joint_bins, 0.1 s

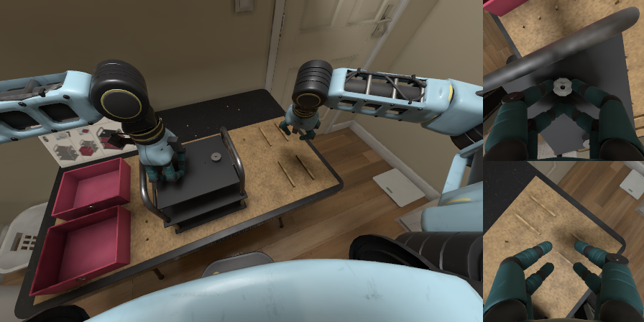R joints 102 61 -98 123 71 -94 -169, 471 -271 207, 32 -27 -91, -64 -77 0, 30, tips 18 -23 131, 19 23 131, -19 23 131, -19 -23 131. L joints 111 44 -98 122 106 -87 -117, 373 114 228, 0 0 -100, 97 -24 0, 19, tips 20 16 130, 19 -19 131, -19 -4 126, -19 5 126. Torso joints 633. Base. Camera 125 -15 583, 56 -11 -82, -19 -98 0

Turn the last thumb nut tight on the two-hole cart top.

128 128 128 128 128 128 128 68 128 128 128 128 128 128 128 128 128 128 128 128 127 129 129 128 128 127 117 9 128 128 128 128 128 128 128 128 128 128 128 128 128 128 128 128
